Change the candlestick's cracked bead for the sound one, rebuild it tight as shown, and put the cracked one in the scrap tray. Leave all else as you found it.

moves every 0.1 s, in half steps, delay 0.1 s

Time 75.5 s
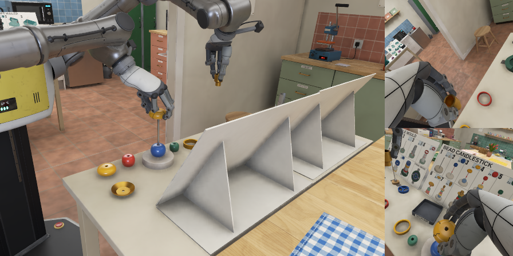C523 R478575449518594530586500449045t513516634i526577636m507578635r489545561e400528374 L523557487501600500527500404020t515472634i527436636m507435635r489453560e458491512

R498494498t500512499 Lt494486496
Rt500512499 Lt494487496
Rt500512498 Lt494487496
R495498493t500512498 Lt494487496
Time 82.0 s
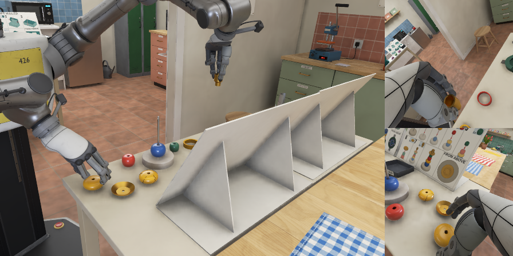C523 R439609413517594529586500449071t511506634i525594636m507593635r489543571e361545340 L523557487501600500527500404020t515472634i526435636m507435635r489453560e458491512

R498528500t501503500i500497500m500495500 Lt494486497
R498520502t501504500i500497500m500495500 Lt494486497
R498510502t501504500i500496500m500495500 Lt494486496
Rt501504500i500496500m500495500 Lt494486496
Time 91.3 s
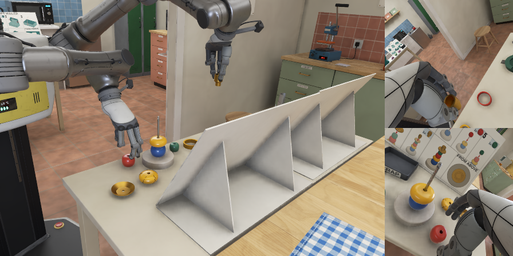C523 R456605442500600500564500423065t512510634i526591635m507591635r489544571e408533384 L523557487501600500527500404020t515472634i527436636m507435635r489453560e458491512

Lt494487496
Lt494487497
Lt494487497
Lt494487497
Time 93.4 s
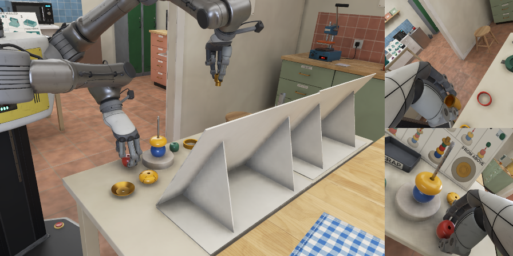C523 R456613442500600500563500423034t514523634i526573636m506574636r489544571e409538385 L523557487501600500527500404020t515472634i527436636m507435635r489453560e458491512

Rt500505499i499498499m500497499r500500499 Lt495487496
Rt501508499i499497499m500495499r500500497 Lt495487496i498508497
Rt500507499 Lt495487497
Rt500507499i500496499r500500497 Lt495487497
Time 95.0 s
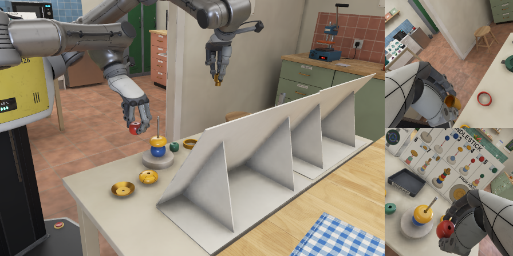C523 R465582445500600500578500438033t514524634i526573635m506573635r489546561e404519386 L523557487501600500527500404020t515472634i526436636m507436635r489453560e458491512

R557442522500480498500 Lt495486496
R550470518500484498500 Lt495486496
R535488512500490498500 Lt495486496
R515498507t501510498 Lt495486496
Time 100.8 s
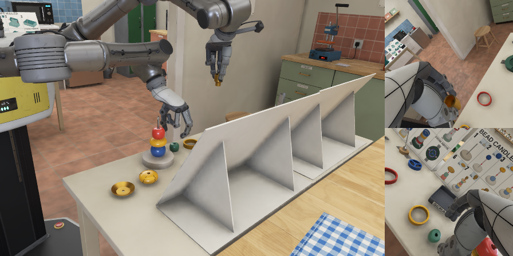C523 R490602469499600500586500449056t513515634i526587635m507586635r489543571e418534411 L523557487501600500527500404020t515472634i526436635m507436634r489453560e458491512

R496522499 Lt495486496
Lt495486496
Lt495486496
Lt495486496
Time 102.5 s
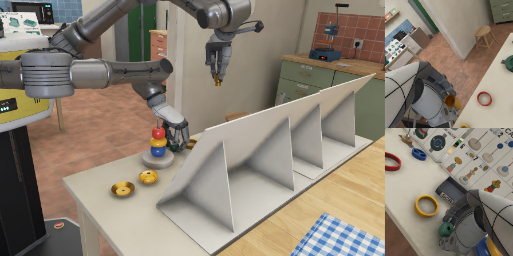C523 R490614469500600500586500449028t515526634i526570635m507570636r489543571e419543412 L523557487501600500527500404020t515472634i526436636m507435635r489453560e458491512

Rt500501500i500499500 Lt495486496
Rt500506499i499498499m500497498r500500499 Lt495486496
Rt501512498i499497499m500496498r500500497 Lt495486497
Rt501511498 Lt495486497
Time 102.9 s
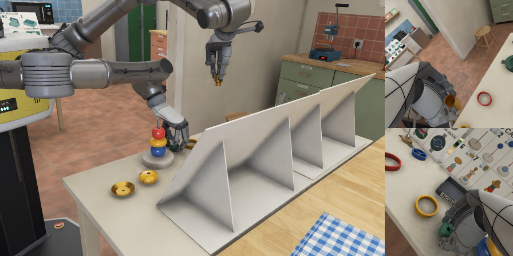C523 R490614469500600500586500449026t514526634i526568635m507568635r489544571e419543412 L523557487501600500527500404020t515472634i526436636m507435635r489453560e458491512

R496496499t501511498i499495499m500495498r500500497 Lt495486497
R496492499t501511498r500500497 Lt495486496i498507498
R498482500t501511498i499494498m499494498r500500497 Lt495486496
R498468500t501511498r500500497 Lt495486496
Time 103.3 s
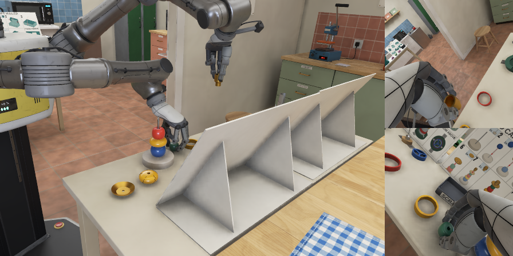C523 R490612469500600500586500449025t515527634i526568636m507568635r489544566e419542412 L523557487501600500527500404020t515471634i526436636m507435635r489453560e458491512

R495446495t501511498r500501497 Lt495487496i498508497
R491424490t501511498r500501497 Lt495487496
R486410484t501511498r500501497 Lt495487496
R480402474t501512497 Lt495486497
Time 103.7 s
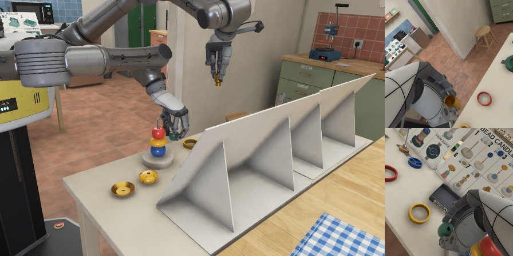C523 R489598467500600500586500449025t515527634i526568635m506568635r489545562e417533409 L523557487501600500527500404020t515472634i526436636m507435635r489453560e458491512

R474402463t501512497r500501498 Lt495486497
R469406454t500512497 Lt495486497
R466420448t500512497r500502499 Lt495486496i499507498
R464434446t500512497 Lt495486496
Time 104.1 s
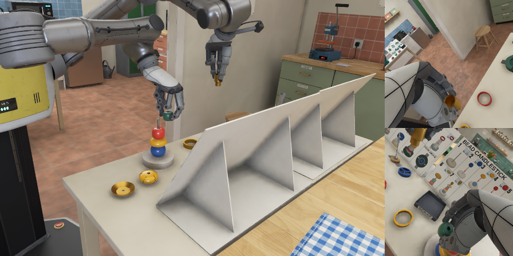C523 R484580459501600500586499449025t515527634i526568635m506568635r489546560e413524402 L523557487501600500527500404020t515472634i526436636m507435635r489453560e458491512

R467456452t500512497 Lt495486496
R474478463t500512497 Lt495487497
R485492479t500512497 Lt495487497
Rt500512497e501512492 Lt495487497
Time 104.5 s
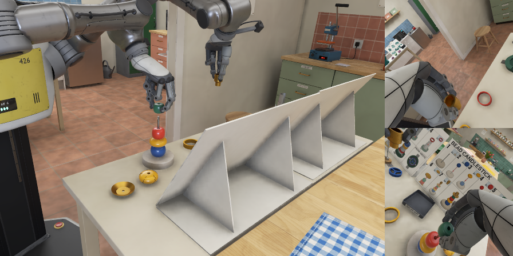C523 R478573450501600500586499449025t515527634i526568635m506568635r489547560e407518392 L523557487501600500527500404020t515472634i527436636m507435635r489453560e458491512

R496498499t500512497 Lt495486496
Rt500512497 Lt495486496
Rt500512497 Lt495486496
Rt499512497 Lt495487497
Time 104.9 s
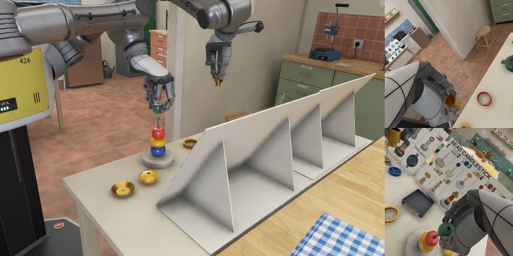C523 R478573450500600500586500449025t515527634i526568635m506568635r489547560e407519391 L523557487501600500527500404020t515471634i527436636m507435635r489453560e458491512

Rt499512497 Lt495487497
Rt499512497 Lt495487497
Rt499512497 Lt495486496
R496496499t499512497 Lt495486496
Rt499512497 Lt495486496
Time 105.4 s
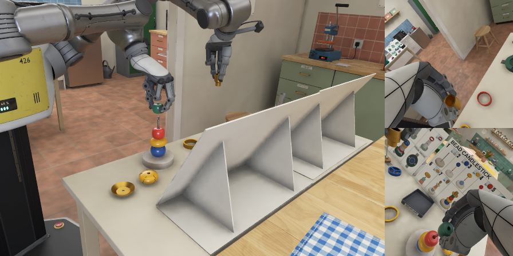C523 R478573450500600500586500449025t515527634i526568635m506568635r489547560e407519391 L523557487501600500527500404020t515471634i527436636m507435635r489453560e458491512

Rt499512497 Lt495487496
R496500497t499512497 Lt495487497
R496504497t499512497 Lt495487497
R498508498t499512497 Lt495486497
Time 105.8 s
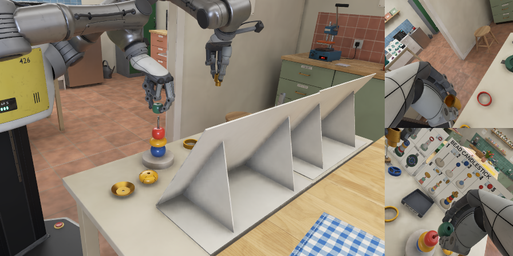C523 R478573450500600500586500449025t515527634i526568635m506568635r489547560e407519390 L523557487501600500527500404020t515472634i527436636m507435635r489453560e458491512

R498510498t499512497 Lt496486496
R496510497t499512497 Lt496486496
R496510499t498512497 Lt496486496
R498510500t498512497 Lt496487497
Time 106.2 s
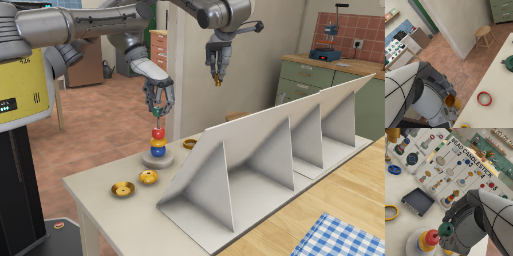C523 R478575449500600500586500449025t515527634i526568635m506568635r489547560e407520390 L523557487501600500527500404020t515471634i527436636m507435635r489453560e458491512

R498508500t498512497 Lt496487497
R496506499t498512497 Lt496487497
Rt498512497 Lt496486496
Rt498512497m501495498 Lt496486496
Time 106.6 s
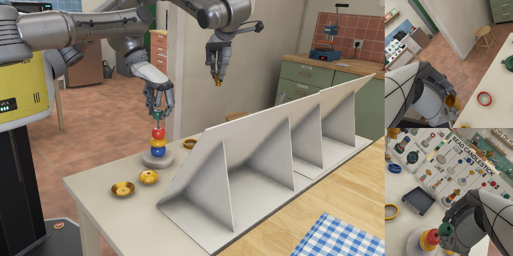C523 R478578449500600500586500449025t515527634i526568635m506568635r489547560e407521390 L523557487501600500527500404020t515472634i527436636m507435635r489453560e458491512

Rt498512497 Lt496486496
Rt498511497 Lt496487497
R498506500t498511497 Lt496487497
R498518500t498512497 Lt496487497
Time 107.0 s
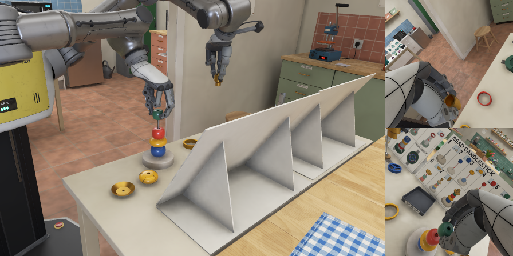C523 R478578449500600500586500449025t515527634i526568635m507568635r489547560e408522390 L523557487501600500527500404020t515472634i527436636m507435635r489453560e458491512

R496526499t498512498 Lt496486496
R496528499t498512498 Lt496486496
R496524499t498512498 Lt496486496
R496516499t498512497 Lt496487497
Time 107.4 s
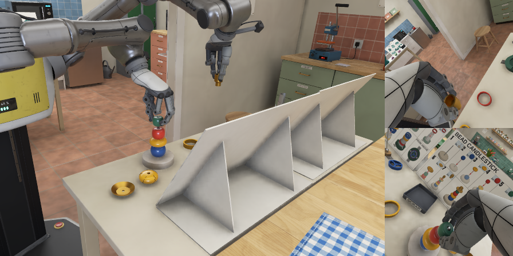C523 R478584449500600500586500449025t515527634i526568635m507568635r489547560e408524390 L523557487501600500527500404020t515471634i527436636m507435635r489453560e458491512

R496506499t498512497 Lt496487497
Rt498512497 Lt496487497
Rt498512497 Lt496486496
Rt498512497 Lt496486496
Rt498511498 Lt496486496
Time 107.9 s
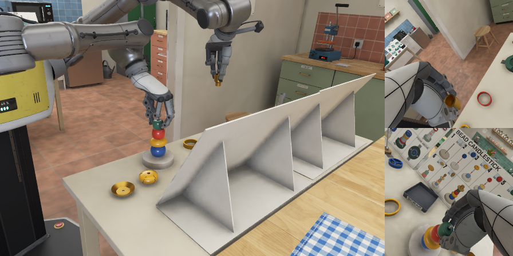C523 R478585449500600500586500449025t515527634i526568635m507568635r489547560e409525390 L523557487501600500527500404020t515471634i527436636m507435635r489453560e458491512

Rt499505499i500497499m500498499 Lt496487497
Rt500499500i500501500m500501500 Lt496487497
R496494499 Lt496486497
R496492499 Lt496486496
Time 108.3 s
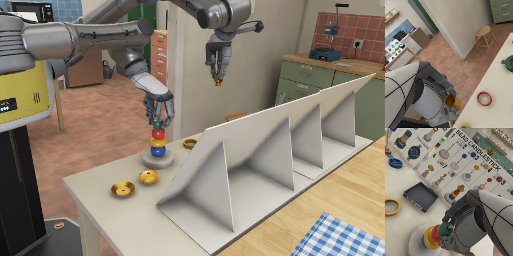C523 R478585449500600500586500449027t515526634i526569635m507569636r489547560e409525390 L523557487501600500527500404020t515472634i527436636m507435635r489453560e458491512

R495488495t500499500i500501500m500501500 Lt496486496
R492484489i500502500m500502500 Lt496486496
R486494473t499495500i500506500m500506500r500499501 Lt496486497
R479514456t499493500i500510500m500511500r500498505 Lt496486497
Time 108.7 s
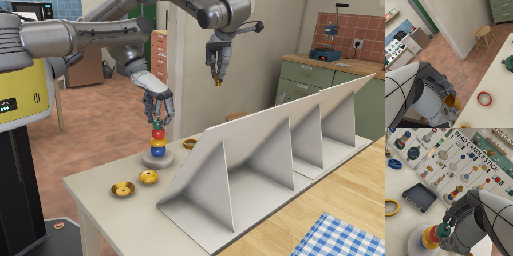C523 R478583448500600500586500449029t514525634i526571636m507571636r489547560e408524389 L523557487501600500527500404020t515471634i527436636m507435635r489453560e458491512

R471536443t498490500i500512500m500512500r500497507 Lt496486497
R466548434500500498500t498490500i500511500m499512500r500497507 Lt496486496
R465554429t498490500i500511500m499511500r500499506 Lt497486496
R463554427t498490500i500511500m500511500 Lt497486496
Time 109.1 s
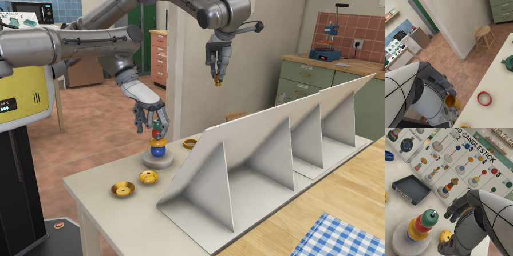C523 R472591435501600500586499449056t512513634i526586636m507586636r489543568e400529374 L523557487501600500527500404020t515471634i527436636m507435635r489453560e458491512

R463552427t498489500i499511500m500511500 Lt497486496
R465552427498500500500t499491500i499509500m500509500r500500501 Lt497486496
R465546429t499495500 Lt497487496
R466540434t500500499i500502500 Lt497487496
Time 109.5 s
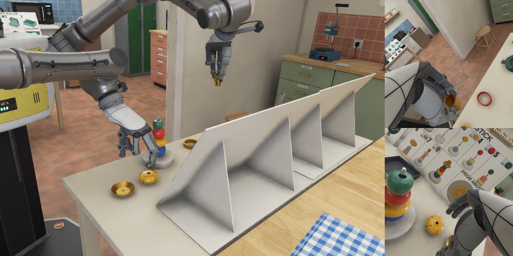C523 R465603420502600499586498449082t510501634i525599636m507599636r489544571e391534362 L523557487501600500527500404020t515471634i527436636m507435635r489453560e458491512

R471530445 Lt497486497
R480516460500500498500 Lt497486497
R487508478 Lt497486497
Lt497486496
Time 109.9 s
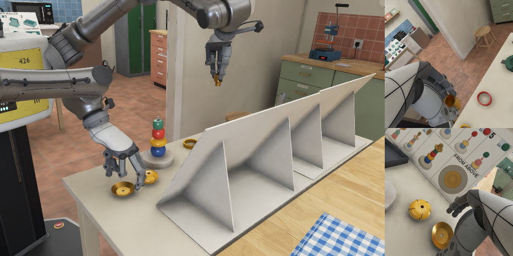C523 R460609409502600499586498449082t511502634i525600636m507600636r489543571e385536355 L523557487501600500527500404020t515471634i527436636m507435635r489453560e458491512

Lt497486496
Lt497486496
Lt497487497
Lt497487497
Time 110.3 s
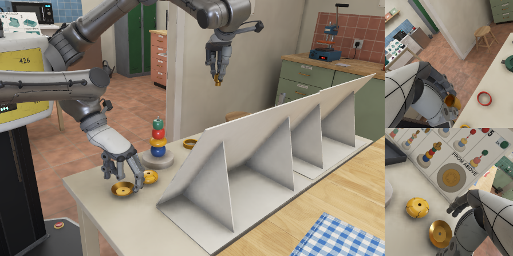C523 R460609408502600499586497449082t511502633i525600636m507600636r489543571e384537355 L523557487501600500527500404020t515471634i527436636m507435635r489453560e458491512

Lt497486497
Lt497486496
Lt497486496
Lt497486496
Lt497486497
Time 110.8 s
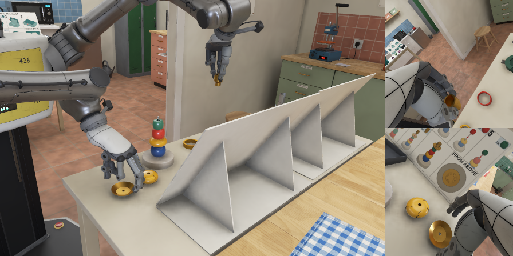C523 R460609408502600499586497449082t511502633i525600636m507600636r489543571e384537355 L523557487501600500527500404020t515471634i527436636m507435635r489453560e458491512

Lt497486497
R498500502t501504501i500499500m500498500 Lt497486497
R498508502t501507501i500496500m500495500 Lt497486496
R498518500 Lt497486496
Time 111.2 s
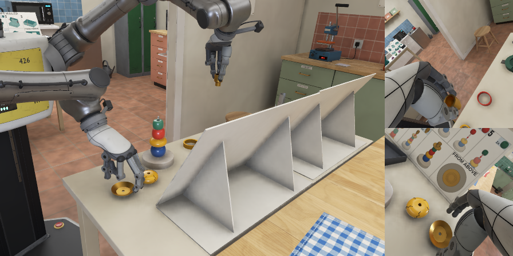C523 R460609409503600499586497449079t511504634i525599636m507599636r489543571e384537355 L523557487501600500527500404020t515471634i527436636m507435635r489453560e458491512

R498524500i500496500m500495500 Lt497486496
R498522500t500502500i500496500m500495500 Lt497486496
R498516502t500502500m500495500 Lt497486496
R498508502i500496500m500495500 Lt497486496
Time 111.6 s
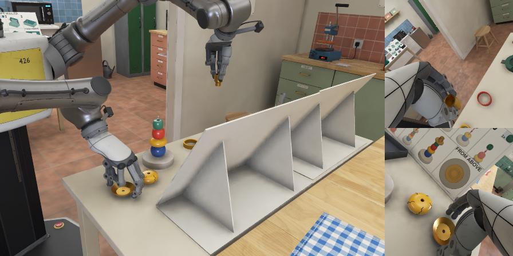C523 R460614408502600499586498449068t512509634i525594636m507592636r489543571e385540355 L523557487501600500527500404020t515471634i527436636m507435635r489453560e458491512

Rt500502500i500496500m500495500 Lt497486497
Rt500503500i500496500m500495500 Lt497486497
Ri500496500m500494500 Lt497486497
Rt501503500i500495500m500494500 Lt497486496
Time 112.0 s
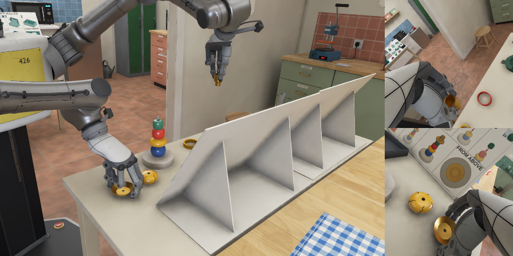C523 R460615409502600499586498449061t512510634i525589636m507586636r489543571e385540355 L523557487501600500527500404020t515471634i527436636m507435635r489453560e458491512

Rm500494500 Lt498486496
R498500500t501504500i500495500m500494500 Lt498486496
Rt500499500i500495500m500500499 Lt498486496
Ri500495500 Lt498486496
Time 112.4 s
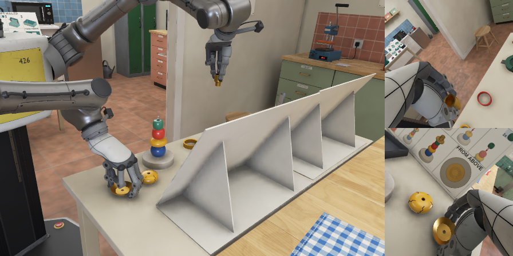C523 R460615408502600499586498449055t512511634i525582636m507581636r489543571e385540355 L523557487501600500527500404020t515471634i527436636m507435635r489453560e458491512

Ri500494500 Lt498486497
Rt500503500i500499500m500498500 Lt498486497
R498498502t500508499i500497499m500496499r500500499 Lt498486497
R498492502t501513499i500496499m500494499r500500497 Lt498486496
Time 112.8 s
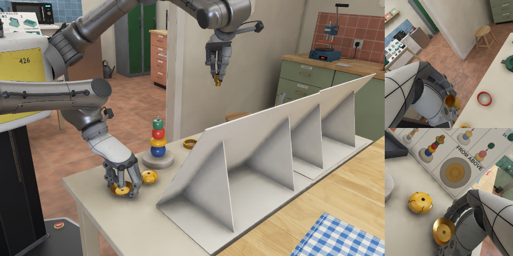C523 R460615408502600499586498449054t512510634i525581636m507581635r489543571e385540355 L523557487501600500527500404020t515471634i527436636m507435635r489453560e458491512

R499478504498500500500t501513499i500495499 Lt498486496
R502460511t501513499i499492499m500493499r500500497 Lt498486496
R508440526t501513499r500500497 Lt498486496
R516426541t501513499r500500497 Lt498486496
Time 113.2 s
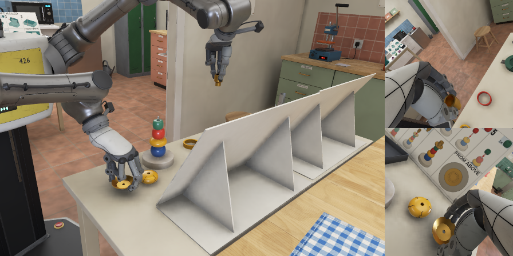C523 R460609410502600499586497449052t512512634i526580636m507580635r489544567e386538356 L523557487501600500527500404020t515471634i527436636m507435635r489453560e458491512

R522416554t501513499r500500497 Lt498486497
R526412563t501513499r500501497 Lt498486497
R528414565t501513499r500501497 Lt498486497
R529416570t501513499 Lt498486496i498507498
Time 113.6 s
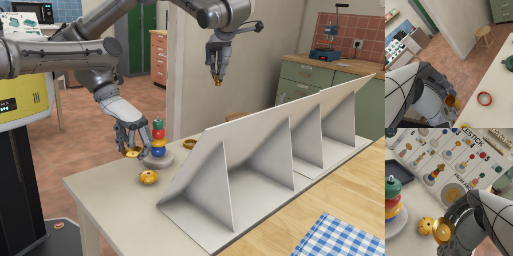C523 R467589424502600498586497449052t512512634i526580636m507580635r489544563e394526367 L523557487501600500527500404020t515471634i527436636m507435635r489453560e458491512

R530422574t501513499r500501498 Lt498486496
R532430578t501513499 Lt498486496
R531448580t501513499r500501499 Lt498487496m499506497
R530466578t501513499r500501499 Lt498487496
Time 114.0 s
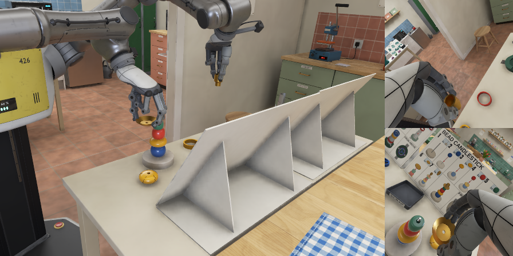C523 R473576438502600498586498449052t512512634i526580636m507580635r489545561e400520378 L523557487501600500527500404020t515471634i526435636m507435635r489453560e458491512

R525486559t501513499 Lt498487496
R514500539t501513499 Lt498487497
R505502517t501513499 Lt498487497
Rt501513499 Lt498486497
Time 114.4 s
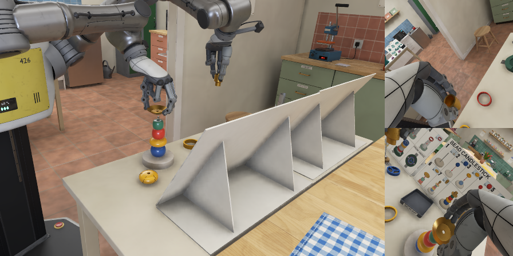C523 R478574450502600498586498449052t512512634i526580636m507580635r489546560e406518390 L523557487501600500527500404020t515471634i526435636m507435635r489453560e458491512

Rt501513499 Lt498486496m500505498
Rt501513499 Lt498486496
Lt498486496
R499500496 Lt498487497
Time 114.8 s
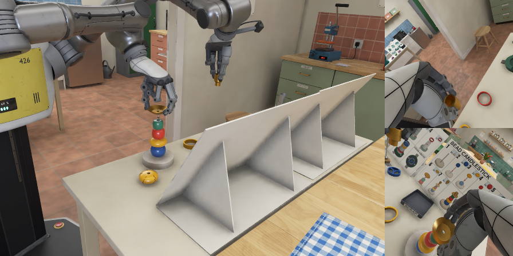C523 R478574450502600498586497449052t512512634i526580636m507580635r489546560e407518391 L523557487501600500527500404020t515471634i526435636m507435635r489453560e458491512

R499502492 Lt498487497
R499504492 Lt498487497
R499506496 Lt498486496
R498508500 Lt498486496
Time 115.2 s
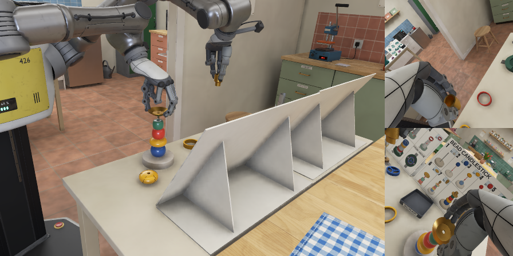C523 R479575449502600499586497449052t512512634i526580636m507580635r489546560e407519390 L523557487501600500527500404020t515471634i526435636m507435635r489453560e458491512

R496510501 Lt498487496
R496510499 Lt498487496
R496508499 Lt498487497
R496508499 Lt498487497
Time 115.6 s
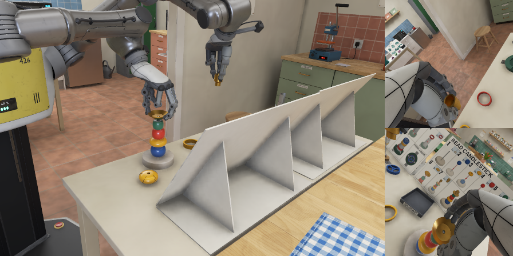C523 R479578449502600498586497449052t512512634i526580636m507580635r489546560e407520390 L523557487501600500527500404020t515471634i526435636m507435635r489453560e458491512

R496510499 Lt498487497
R496508499 Lt498487496
R498504500 Lt497487496
Lt497487496
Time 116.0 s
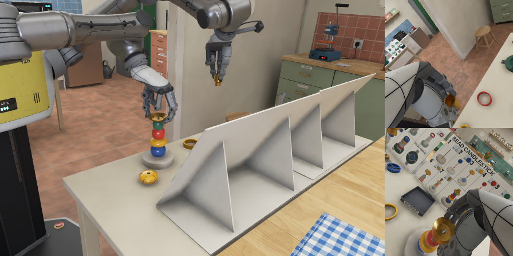C523 R479580449502600498586497449052t512512634i526580636m507580635r489546560e407521390 L523557487501600500527500404020t515471633i526435636m507435635r489453560e458491512

R496498499 Lt497487497
Lt497487497
Rt501509500i499495499m500496499 Lt497487497
Rt500502500i500499500m500499500 Lt497487497
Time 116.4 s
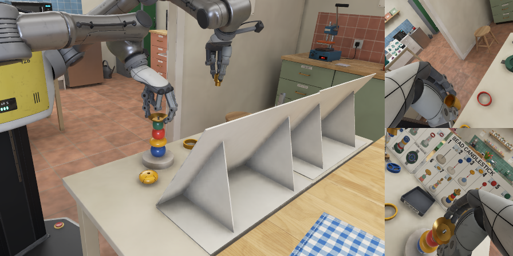C523 R479580449502600498586497449052t512511634i526580636m507579635r489546560e407521390 L523557487501600500527500404020t515471634i526435636m507435635r489453560e458491512

Rt500499500i500501500m500501500 Lt497487497
Lt497487497
Ri500501500m500501500 Lt497487496
Rt500499500i500501500m500501500 Lt497487496
Rt499496500i500504500m500504500 Lt497487496
Rt499493500i500509500m500510500r500498504 Lt497487497
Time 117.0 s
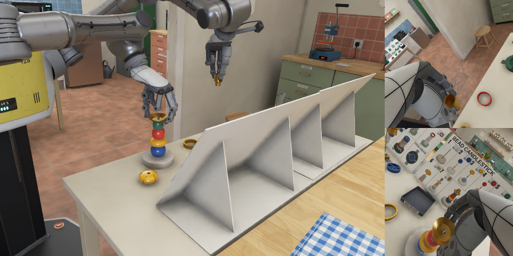C523 R479580449502600498586497449056t512509634i526582636m507582636r489546560e407521390 L523557487501600500527500404020t515471633i526435636m507435635r489453560e458491512

Rt499492500i500513500m500513500r500497507 Lt497487497
Rt499494500i500512500m500512500r500497507 Lt497487497
Rt500498500r500499506 Lt497487497
Rt500501500r500500504 Lt497487497
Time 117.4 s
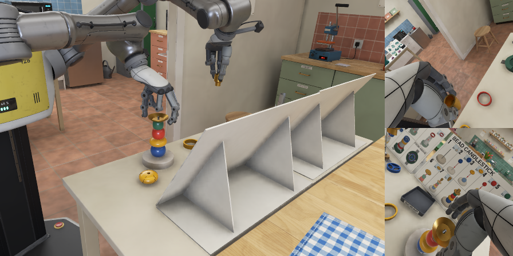C523 R479580449502600498586497449080t510501634i526597636m507597636r489543568e407521390 L523557487501600500527500404020t515471634i526435636m507435635r489453560e458491512

Rt500502500r500501503 Lt497487497
Rt500503500 Lt497487497
Lt497487496
Lt497487496
R496498501 Lt497487496
